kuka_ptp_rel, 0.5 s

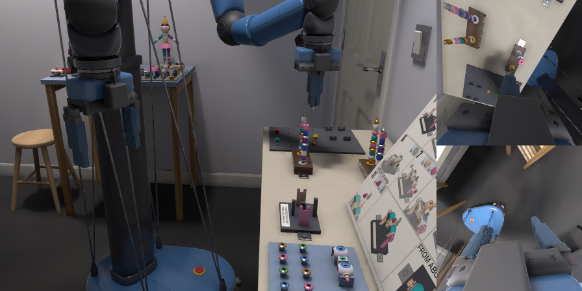R joints 34 1 113 0 -114 -34, 373 -410 168, 0 0 -100, 0 -100 0, 94. L joints -16 17 93 0 -110 -32, 515 88 171, 0 0 -100, -75 -66 0, 0. Torso joints 842. Base. Camera 887 -777 403, -57 74 -36, 80 61 -1

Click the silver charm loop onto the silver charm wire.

R: PTP_REL {A1 -0.05, A2 -0.04, A3 0.07, A4 -0.01, A5 -0.02, A6 0.04}
L: PTP_REL {A1 -4.56, A2 3.52, A3 -4.86, A4 0.38, A5 1.15, A6 -4.96}
L: GRIP(0.0)
